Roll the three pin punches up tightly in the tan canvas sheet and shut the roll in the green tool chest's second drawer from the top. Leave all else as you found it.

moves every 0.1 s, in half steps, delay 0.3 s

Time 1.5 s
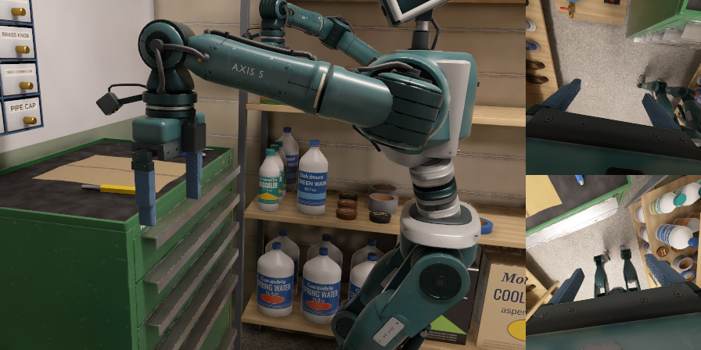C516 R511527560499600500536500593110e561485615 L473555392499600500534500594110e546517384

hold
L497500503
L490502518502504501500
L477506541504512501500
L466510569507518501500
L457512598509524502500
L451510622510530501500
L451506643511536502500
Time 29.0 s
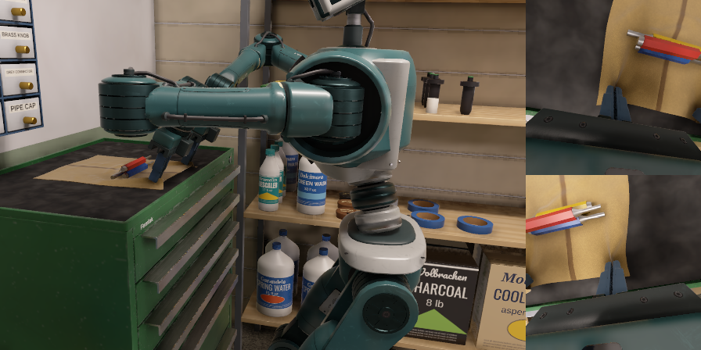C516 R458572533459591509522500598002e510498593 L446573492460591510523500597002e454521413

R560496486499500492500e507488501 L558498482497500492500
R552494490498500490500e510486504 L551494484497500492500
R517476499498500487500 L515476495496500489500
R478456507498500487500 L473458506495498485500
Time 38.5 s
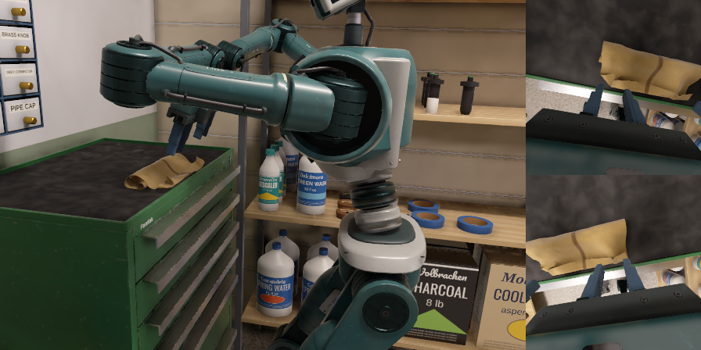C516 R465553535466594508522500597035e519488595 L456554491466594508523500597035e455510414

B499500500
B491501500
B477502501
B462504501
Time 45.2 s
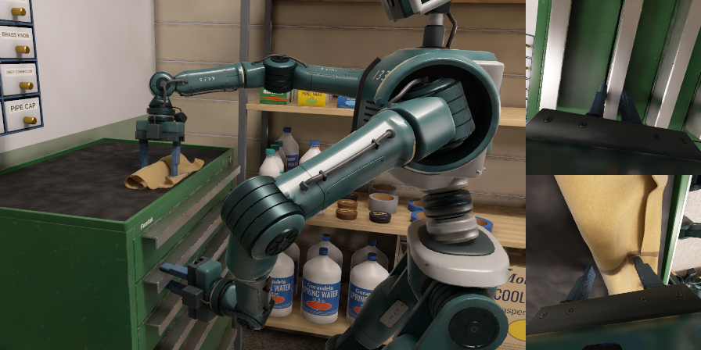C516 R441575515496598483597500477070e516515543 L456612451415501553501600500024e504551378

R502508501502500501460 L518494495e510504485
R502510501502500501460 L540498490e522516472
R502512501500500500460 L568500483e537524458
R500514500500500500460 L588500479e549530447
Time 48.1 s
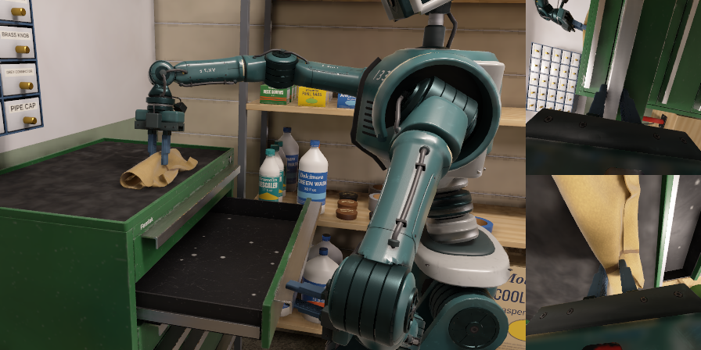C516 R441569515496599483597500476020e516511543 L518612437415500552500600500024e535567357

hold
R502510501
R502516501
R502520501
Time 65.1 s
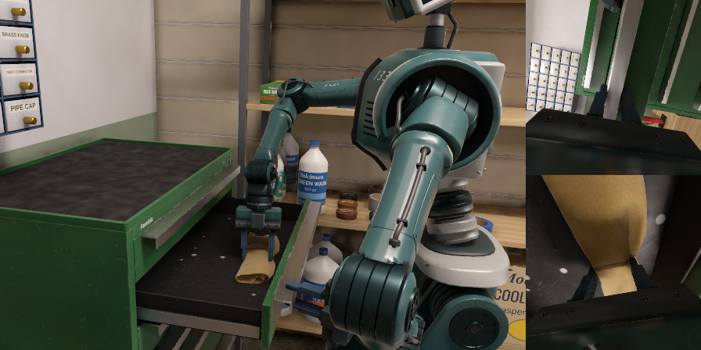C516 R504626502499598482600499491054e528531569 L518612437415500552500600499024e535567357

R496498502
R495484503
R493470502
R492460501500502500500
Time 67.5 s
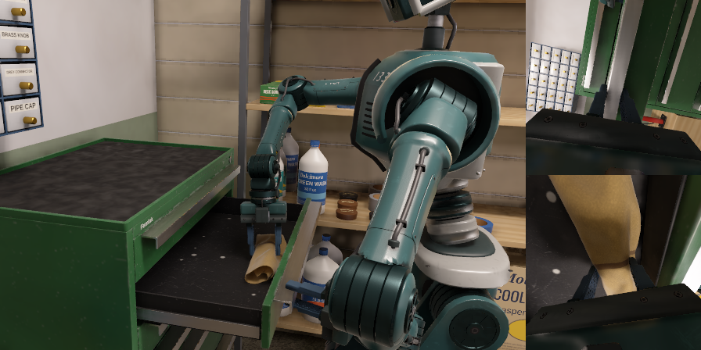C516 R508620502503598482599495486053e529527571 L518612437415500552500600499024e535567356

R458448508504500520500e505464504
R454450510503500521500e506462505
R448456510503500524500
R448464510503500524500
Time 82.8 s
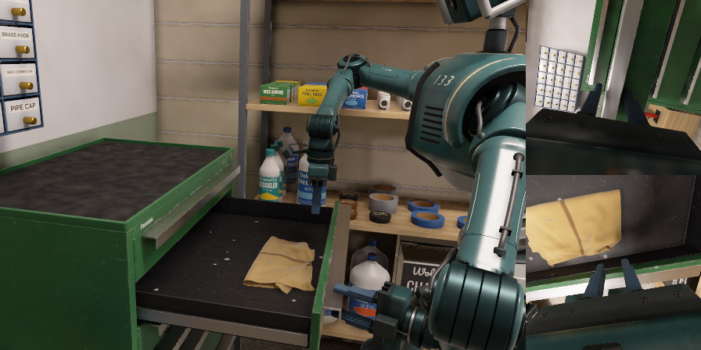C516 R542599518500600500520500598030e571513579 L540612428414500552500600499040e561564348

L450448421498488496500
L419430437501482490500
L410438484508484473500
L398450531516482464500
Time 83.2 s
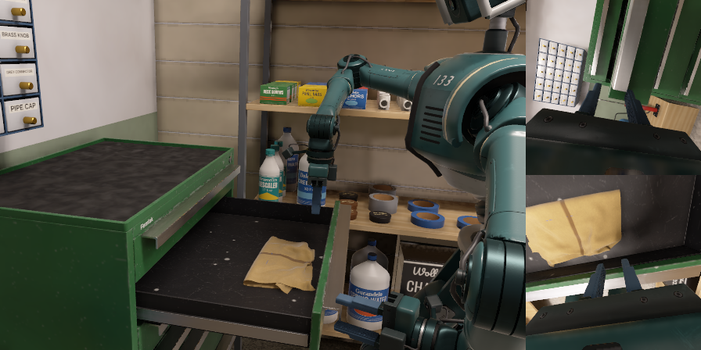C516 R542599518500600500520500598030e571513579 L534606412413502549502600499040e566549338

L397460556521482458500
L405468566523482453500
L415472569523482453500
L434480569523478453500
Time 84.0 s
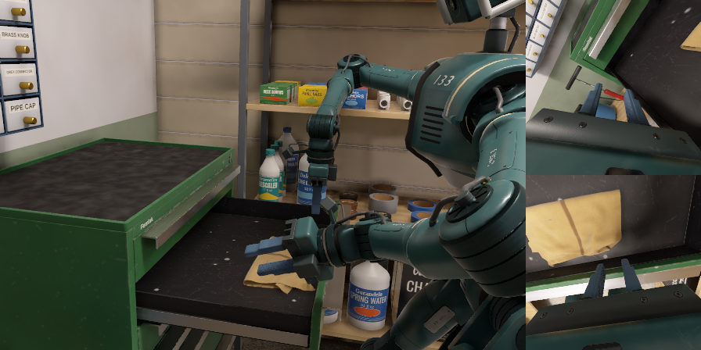C516 R542599518500600500520500598030e571513579 L499590428414543529551579533040e554542342

L511512555517462454500
R500506500500500497500 L513512554517462454500
R500520500498500493500 L515512556517462454500
R498530499498500490500 L515512559517462454500
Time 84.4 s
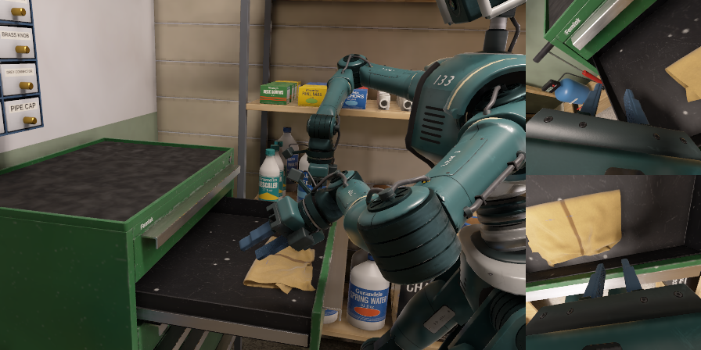C516 R542599518500600500520500598030e571513579 L500592440427567515561554558040e538547358

R497534500496500489500 L519514560514462454500e465512573
R497534500496500489500 L533526559511464454500e471512576
R497532500498500490500 L555542562507464453500e482528580
R498532499498500490500 L575560563501464450500e494546585
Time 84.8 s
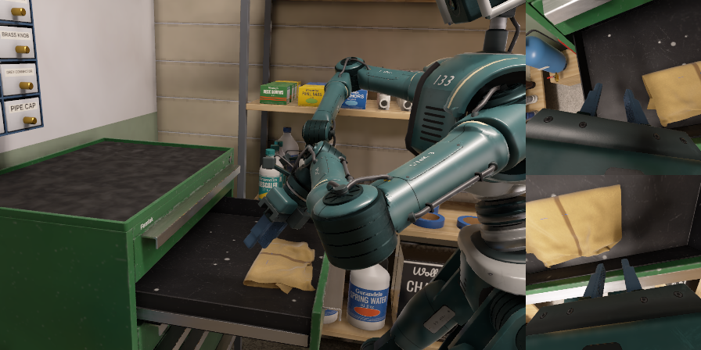C516 R541604518506600499520500598030e569516578 L503595453450586508555524580040e529551374

R498532499496500489500 L586568565497466449500
R500534500496500489500 L593572566495468451500
R497532500498500490500 L598574567495468451500
R498526499498500490500 L580560554496474459500
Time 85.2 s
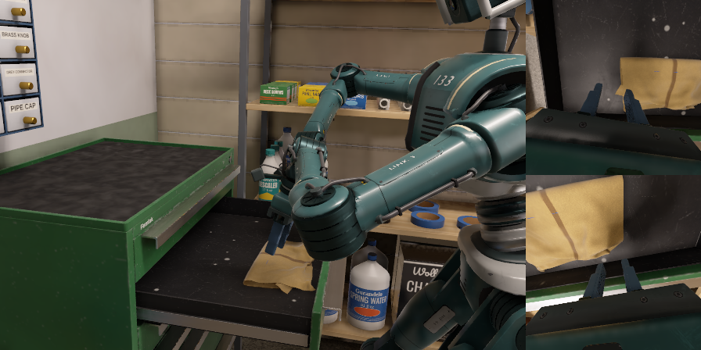C516 R541611518514599497520500598030e566520576 L517606466482598501537506593040e527559392

R498514499 L541530529497486479500
hold
hold
hold
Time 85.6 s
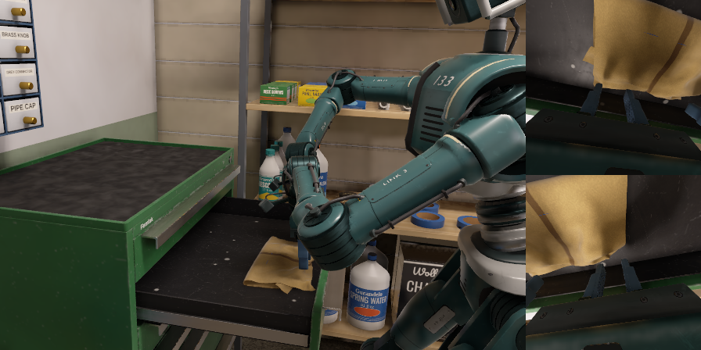C516 R541616518521598495520500598030e564524574 L532618478510599497520501598040e532569405

hold
R498516490500500500497 L498520493500500500488
R497532479500500500497 L495536488
R497538479 L495542488
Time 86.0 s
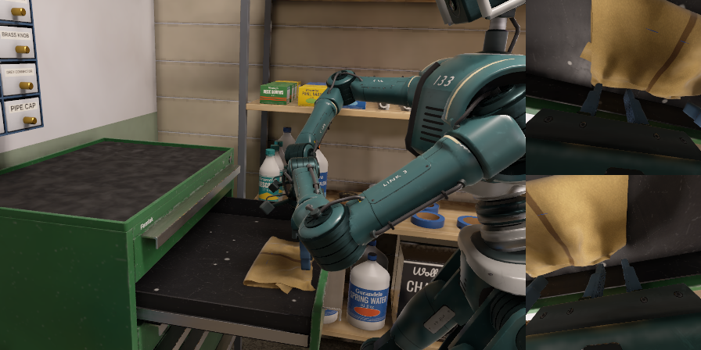C516 R541616518520598495520500598030e564524574 L532618478510599498520500598040e532569405

R499534486 L495534493
R501532493 L500530497
R500526497 L500524500
R500516500 L500516500
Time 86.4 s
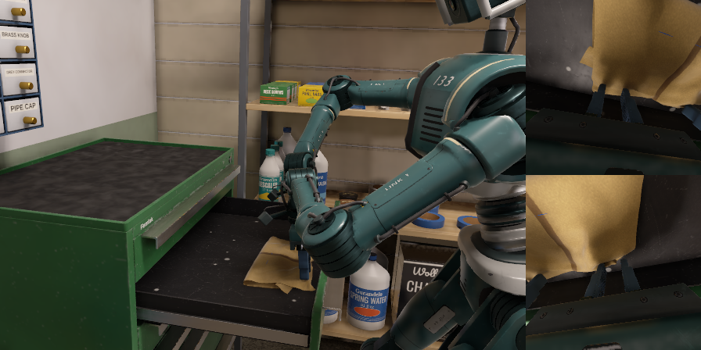C516 R540623514521598496520500598027e561529570 L532625475510599497520501598028e534571403

hold
hold
hold
hold
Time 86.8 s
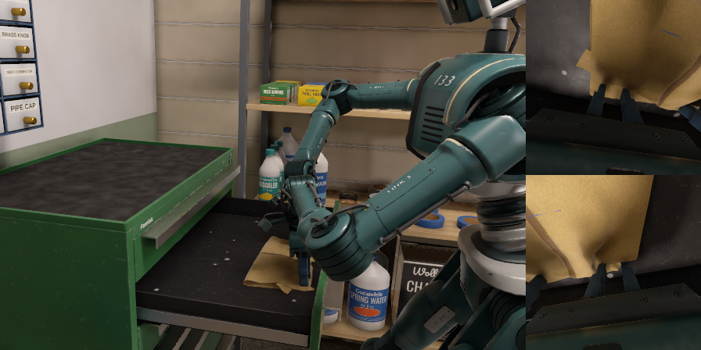C516 R540626514520598496520500598027e560531569 L532627476510599498520500598027e534572403

hold
R497504500500500500490 L500506500498500499490
R496504499500500500490 L499504502498500499490
R496502499500500500490 L497504503500500500490
R496502499 L496504502500500500491
R494504500 L496504502500500500492
R496504499 L497504503
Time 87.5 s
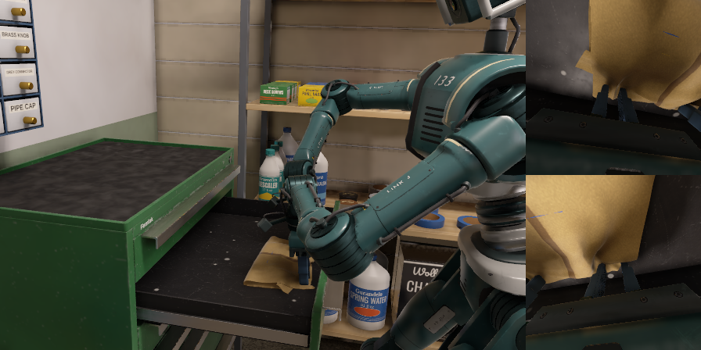C516 R540626514520598496520500598027e560531569 L531627476510599498520500598016e534572403

R498504499500500500490 L497504503500500500495
R500504500500500500491
R500502500498500499493
hold
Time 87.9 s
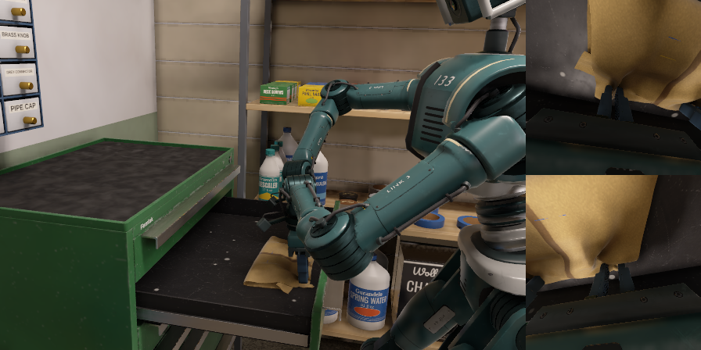C516 R539626514520598496520500598014e559531568 L531627477510599499520499598002e534572403

R500504500500500500495
hold
hold
hold
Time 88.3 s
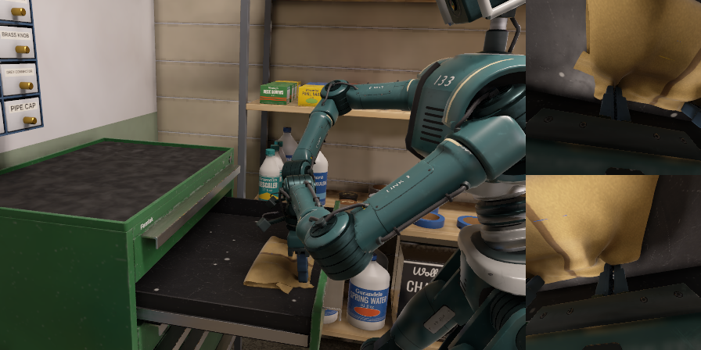C516 R539626513520598496520500598002e559531569 L531627477510599499520499598002e534572403

R495482503501500508500e502478504 L493480499499500502500
R486458509504500517500 L487458499499500504500
R472440510506500524500 L475440504501500508500
R463438512506500524500 L465438506502500513500e476466503
R447436515506500524500 L448434510504500517500
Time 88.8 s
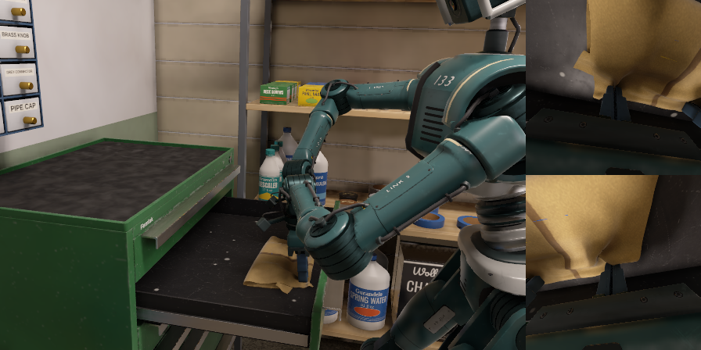C516 R538624514516599496520500598002e560527570 L530625477510600498520500598002e533570403

R437434517506500524500 L436434513504500522500
R429438517507500525500 L427438516504500525500
R422448519506500527500 L422448516505500528500
R412462521507500528500 L415462518506500529500
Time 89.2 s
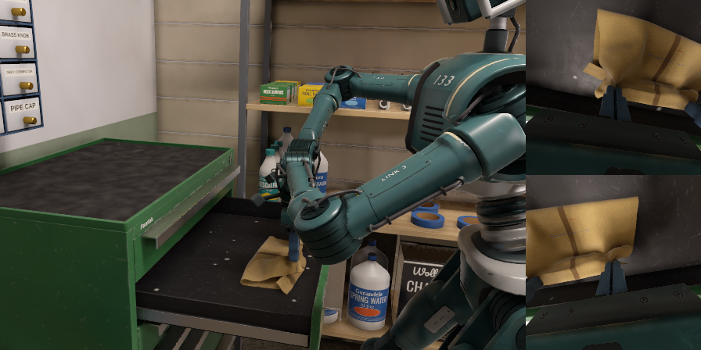C516 R529610516499600500520500598002e563518572 L521611478499600500520500598002e528563404

R406476522508500531500 L408474520508500531500
R406496522508500531500e483498483 L405494520508500531500
R408516520508500531500e482514484 L405514520508500531500
R415532518506500529500e480526483 L413532520506500529500
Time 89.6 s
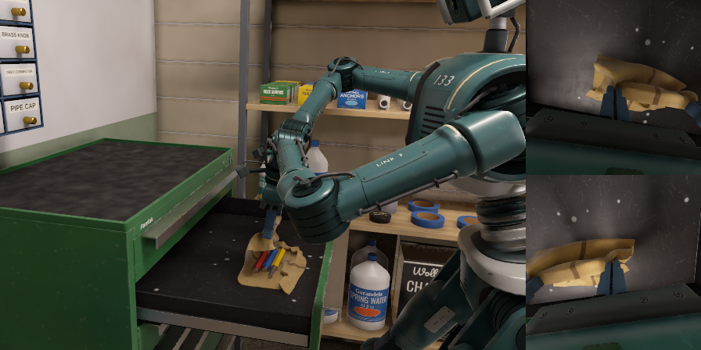C516 R512600520479598504520500598002e562514572 L504601482479598504520500598002e525557406

R425542516506500527500 L422540519506500527500
R437548514506500521500 L436548515504500522500
R448550510502500515500 L447550512504500517500e507512514
R457552510502500513500 L454552510504502514500e508512515
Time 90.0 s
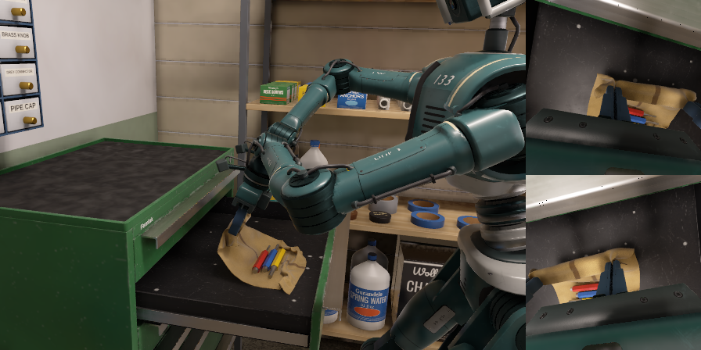C516 R493603524459591508520500598002e558519567 L485604486459591508520500598002e525556409

R461554508502500510500 L458550508504502511500e510514516
R462554507502500510500 L461552508503500508500
R466552508501500508500 L465550509502500507500
R480534504 L478532504500500506500
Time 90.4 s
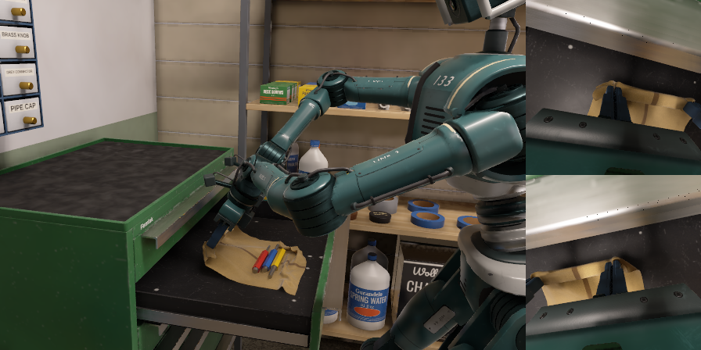C516 R482613526449585511520500598002e554527563 L474614488449585510520500598002e526559413

L492512501
L500502500502500501500
R500500500
hold
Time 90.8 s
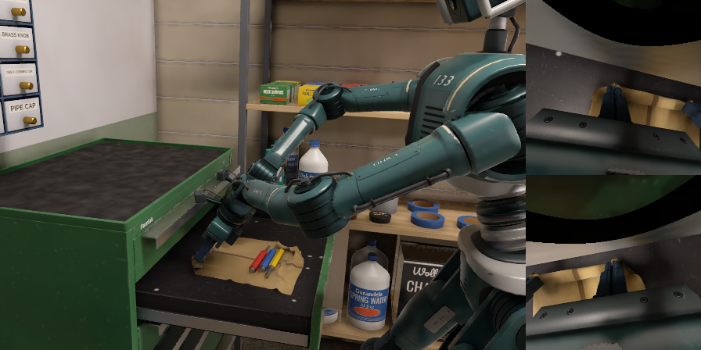C516 R476622527445583511520500598002e553533560 L468623489446583511520501598002e528561416

R500500500500500500528 L500500500500500500528
hold
hold
hold
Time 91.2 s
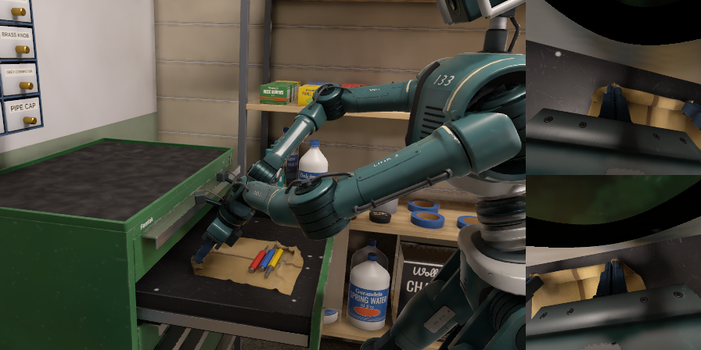C516 R476622527445583511520500598003e553533560 L468623489445583511520500598002e528561416

hold
hold
R499502502502500501500 L499502502
R493508502502500504500 L493508502502500504500
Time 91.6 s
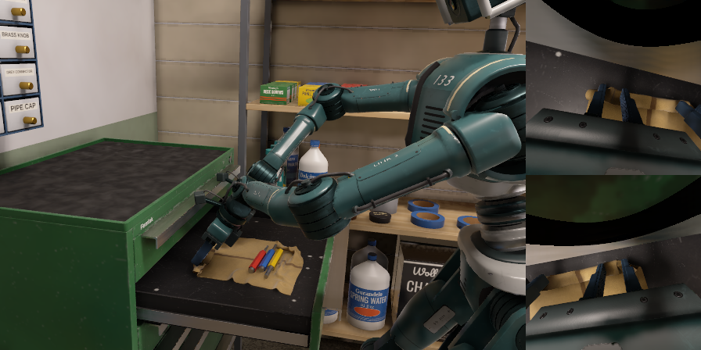C516 R476622527445583511520500598030e553533560 L468623489445583511520500598030e528561416

R485512502502500510500 L486512504502500510500
R478506504504500514500 L478506504504500514500
R480492504504500514500 L479492506504500514500
R507470498500500506500 L507470498500500506500
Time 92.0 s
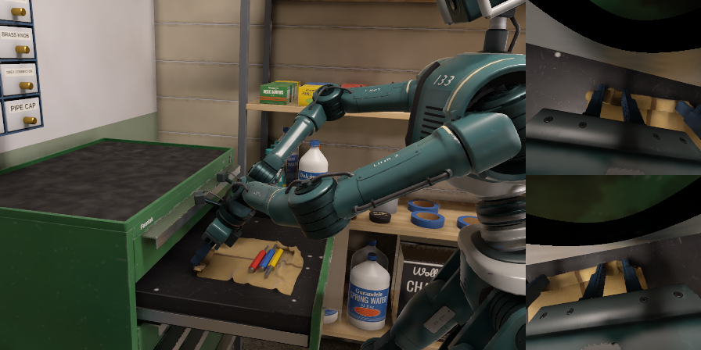C516 R475623528444582512520500598030e553535559 L467624489444582512520500598030e529562417

R543452490497500492500 L542452489497500492500
R581446484494500476500 L581446481494500476500e482478457
R611452477493500462500 L612454473492500464500
R629472478491500452500 L630474468488500453500
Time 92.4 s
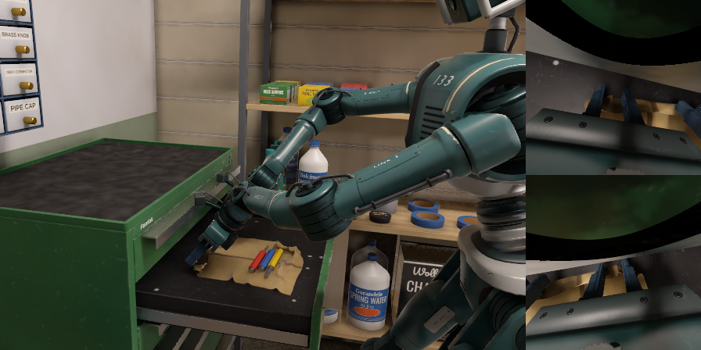C516 R474619528439578513520500598030e554532562 L466620490439578512520500598030e528561414

R640492480490500448500 L638492464487500448500
R645504481488500447500e523474525 L641504464487500446500e506512481
R645508481488500447500 L641508464487500446500e509516484
R640520477488500450500 L638520464488500450500e518528486
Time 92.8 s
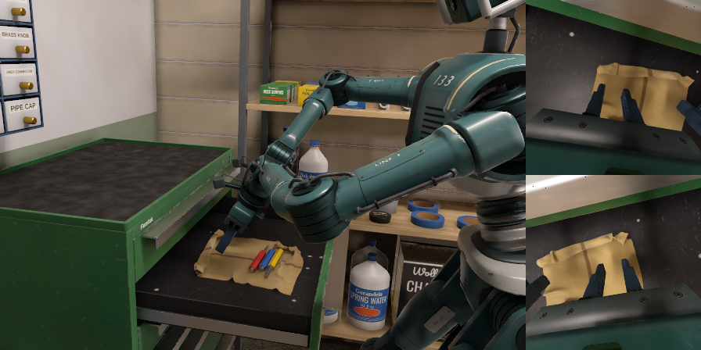C516 R498611523462592508520500598030e560522569 L490612484462592508520500598030e527560406

R629532475491500455500 L627532468489500458500e522536487
R584526483495500472500 L581526481491500474500
L531510492496500489500
hold
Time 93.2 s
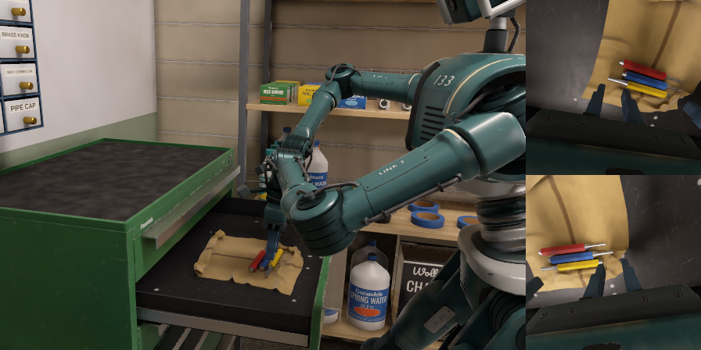C516 R527614519497600500520500598030e563521573 L519615478497600501520500598030e530566403

R500500500498500499500
hold
hold
R494516489501482496500 L495518490498500496497
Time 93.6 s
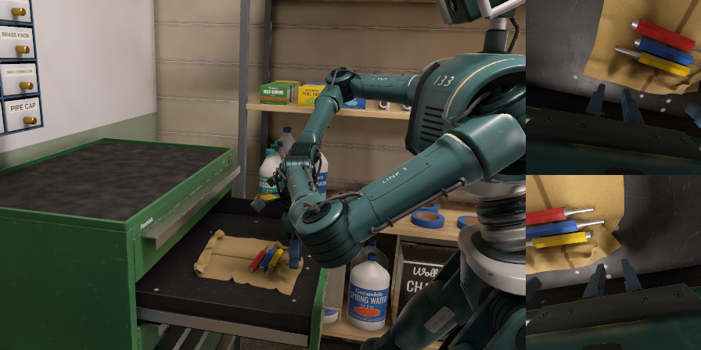C516 R534616518505600499520500598030e563522573 L525617476505600499520500598030e530567403

R486532480499464492500 L490534481499500492497
R484538478499462492500 L489540479499500492500
R489536485500472494500 L492536488500500494500
R494534492500484497500 L498532496
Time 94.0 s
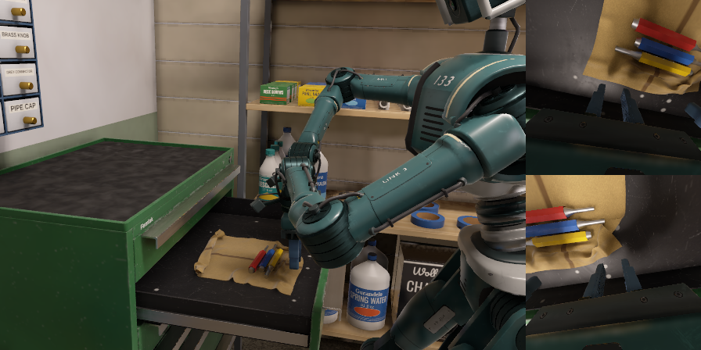C516 R533618517507600500512500599030e560524570 L525620475507600498520501598027e531568402

R497528497 L498526499
R500516500 L500514500
R502506501499500502497
hold
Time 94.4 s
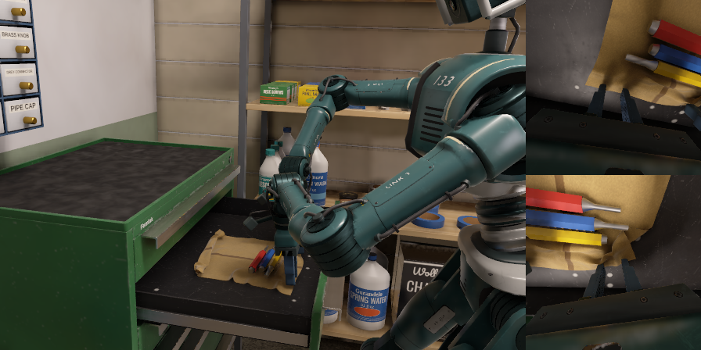C516 R531626514511599501494500600030e557529565 L524627473510599498521500598027e533570401

hold
hold
hold
R500504500501500498490 L500504500498500499490
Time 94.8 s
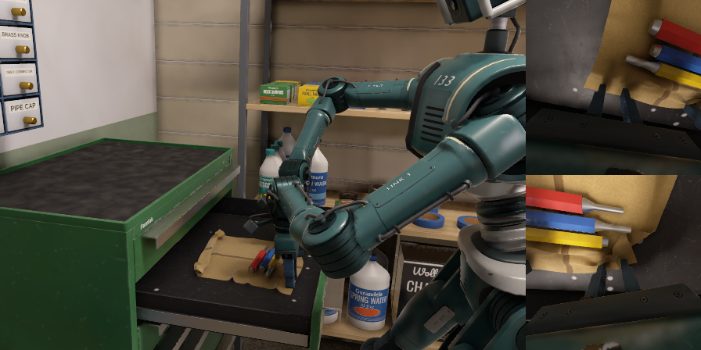C516 R531626514510600501494500600027e557529566 L524627473510599498521500598027e533570401

R498504499501500498490 L499504502498500499490
R498504499500500500491 L499502502500500500490
R498504499500500500491 L499502502500498500491
R498504499500500500493 L499502502500498500492
L500502503
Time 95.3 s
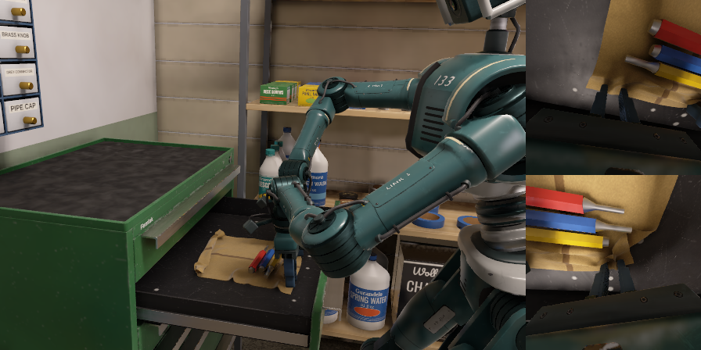C516 R531626514510599501494500600017e556529565 L523627473510599498521500598016e533570401

L499502502500500500495
R500504500
hold
hold
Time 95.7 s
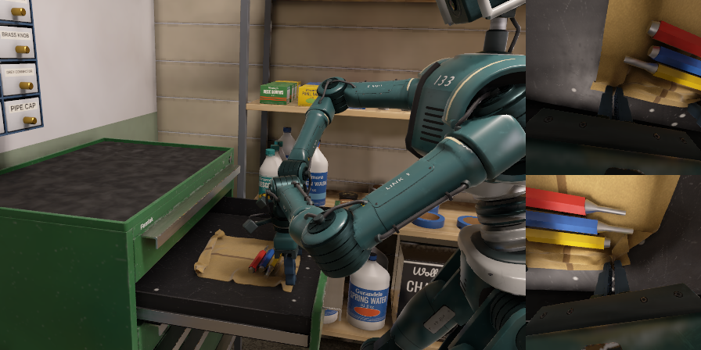C516 R530626513510599501494500600007e556529565 L523627474510599498520500598002e533570402

R507494501498508499500 L506492500
R514484499500514500500 L513484501
R521480500500516500495 L519480503
R526482501500518500500 L524482503498500499500
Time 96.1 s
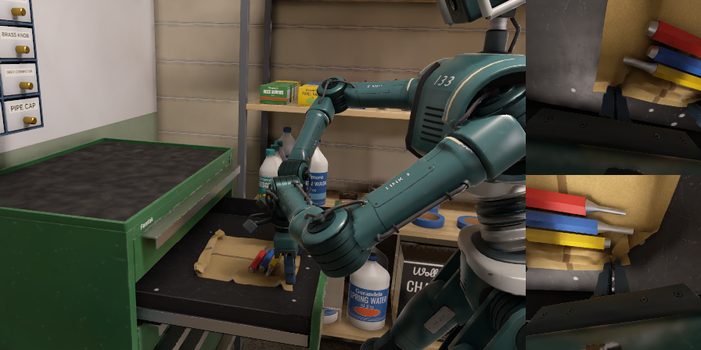C516 R531626513511599500495500600006e557529565 L524627474510599498520500598002e533570401

R533488502500520497500 L530488502
R536494502500520497500 L534494503
R536498502500518497500 L536498502500500497500
R533498502500516497500e512494513 L536500502
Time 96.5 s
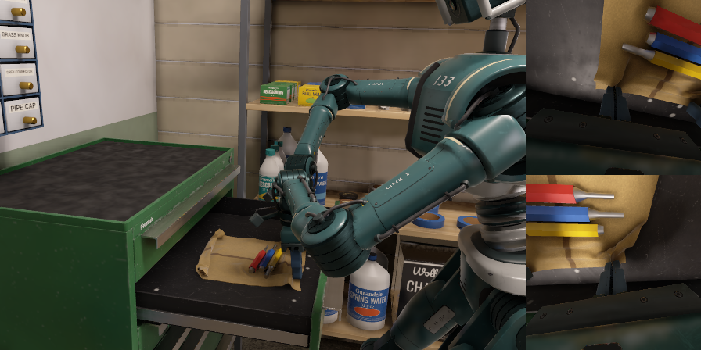C516 R536623514511599499509500600002e559527569 L529623474510599498520500598002e533570402

R523498501498510499500e506494505 L523500501
R510500501500506500500
hold
R500500500
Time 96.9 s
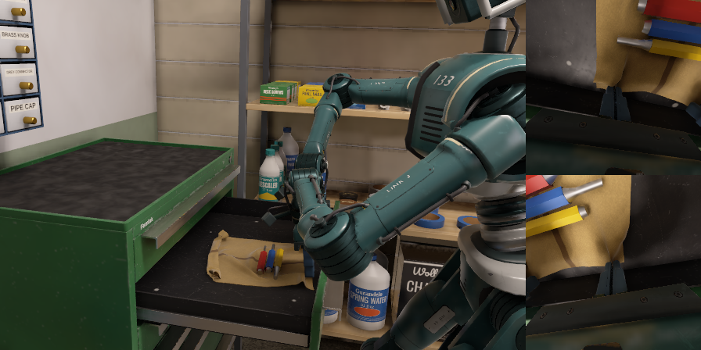C516 R543622514512599497519500598002e562526572 L535623475511599498520500598002e534571402

hold
hold
hold
hold
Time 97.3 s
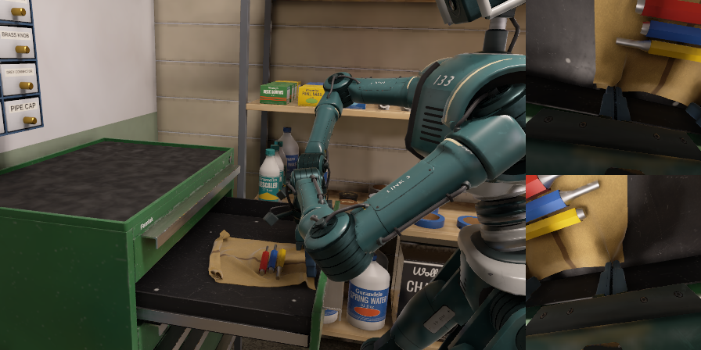C516 R543622514512599497520500598002e562526572 L535623475512599498520500598002e534572402

hold
R482482503 L483480501
R463464505 L463464505
R450462509 L450464509498500499500
R444476512500500497500 L447476512
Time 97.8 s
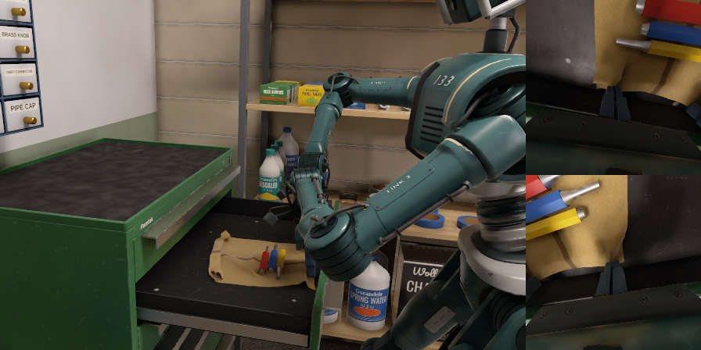C516 R543622514512599497520500598002e562525572 L535623475512599498520500598002e534571402

R441492512 L444490512500500497500
R443504511500500497500 L444502512500500497500
R448516510500500497500 L448516510500500497500
R454522510500500497500 L455522511500500497500e493486523
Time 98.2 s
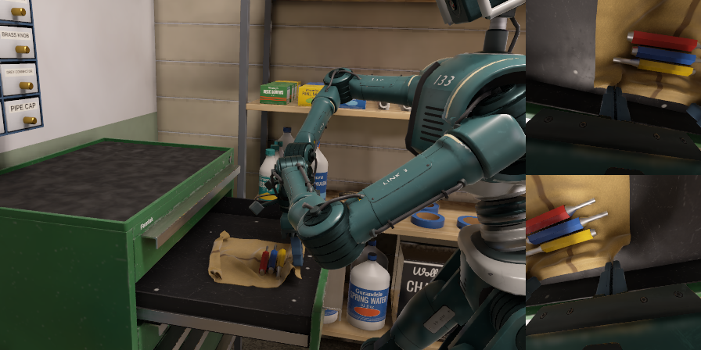C516 R532615516513599497520500598002e560523570 L524616477513599497520500598002e530566406

R460520510 L458518511
R462512509498500499500 L462510509500500500500
R464508508498500499500 L464506508500500500500
R466506508 L466504508498500499500
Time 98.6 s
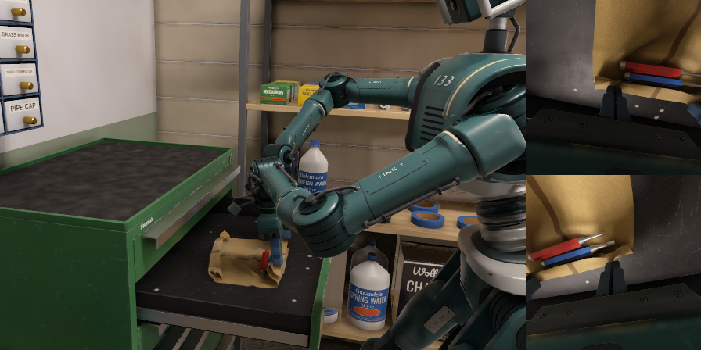C516 R521618518516599497520500598002e557527566 L514619479516599497520500598002e529564410

R466504508501500498500 L468504506
R466504508 L469504508
R468504506500500500500 L466504508
R466502508 L466502508
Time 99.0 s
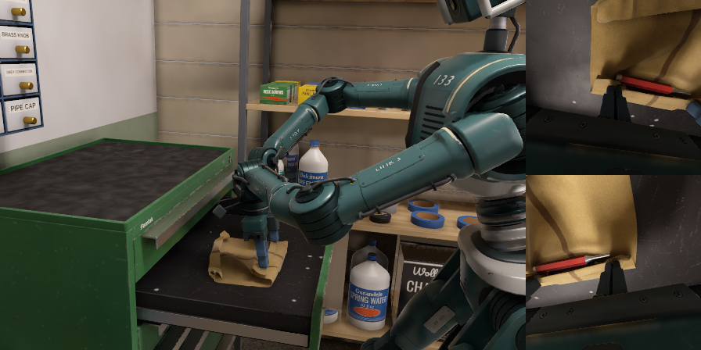C516 R514620520516599497520500598002e554530562 L506621480517598496520501598002e528562415

R466502508 L466502508
R469504508 L469502508
R480502504 L479502506
hold
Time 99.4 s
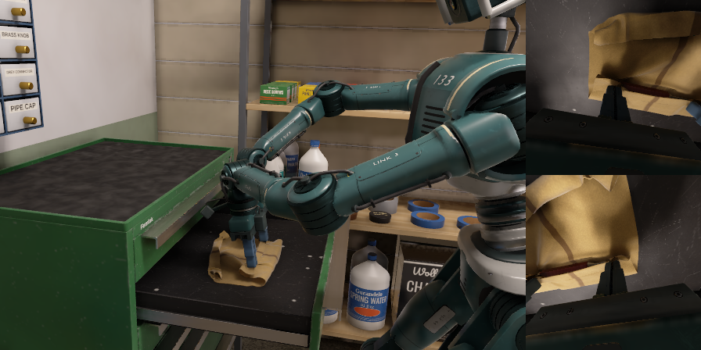C516 R506620521517599497520500598002e552532558 L500621482517598496520501598002e528559420

L498500499
R500500500
hold
hold
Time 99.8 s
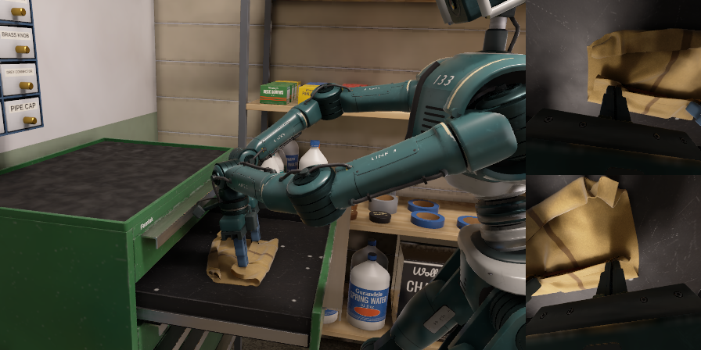C516 R503621522517599497520500598002e551533557 L496622483517599496520501598002e528558423

hold
L500500500501500498500
hold
R500500500498500499528 L500500500500500500528
hold
R500500500500500500500
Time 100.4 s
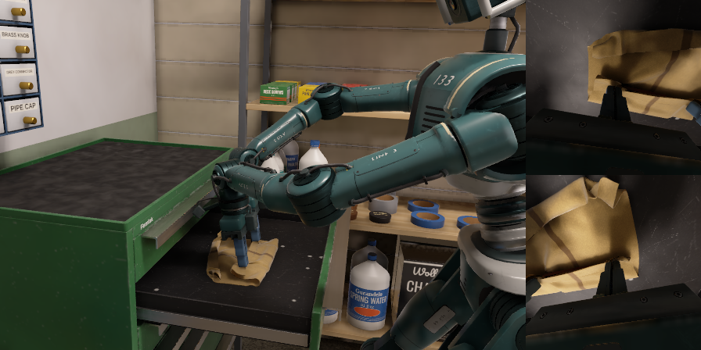C516 R503621522517599497520500598002e551533557 L496622483517598497520500598002e528558422

hold
hold
hold
R499498502 L499498502
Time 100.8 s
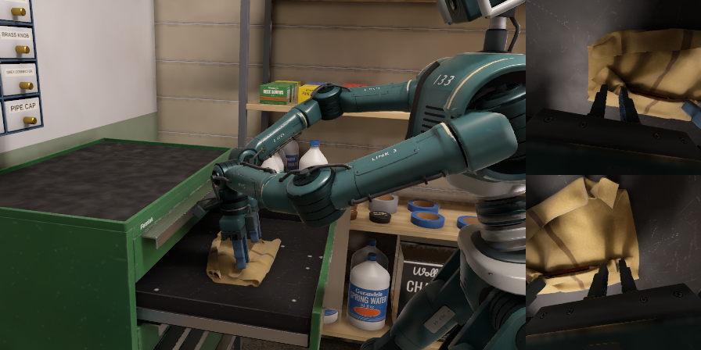C516 R503621522517598496520500598029e551533557 L496622482517599496520500598029e528558422

R496490502500500503500 L494492500502500501500
R490484502502500507500 L487484502500500506500
R478482504504500514500 L475482504502500513500
R465484509504500522500 L465482509506500521500
R458486514508500534500e507468514 L461486508508500534500
